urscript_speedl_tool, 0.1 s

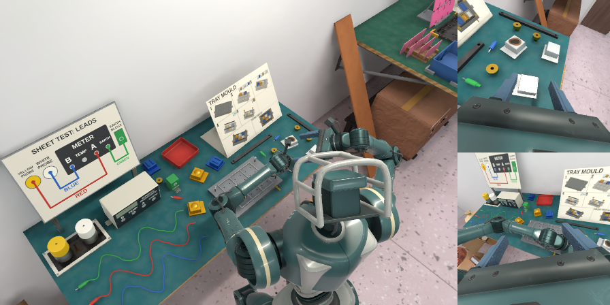R 304 990 849, -81 54 25, 30 1 95, 110. L 345 1281 1033, 45 63 63, 82 0 -58, 64. Base. Camera 1362, 3 77 64, 100 -4 0

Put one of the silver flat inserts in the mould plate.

speedl(in_tool([0.000, 0.000, 0.000, 0.00, 0.00, 0.00]), a=5) # right
rq_move(0) # right
speedl(in_tool([-0.043, -0.021, 0.099, 0.03, 0.00, -0.02]), a=5) # left
rq_move(107) # left
set_base([0.000, 0.000, 0.00])
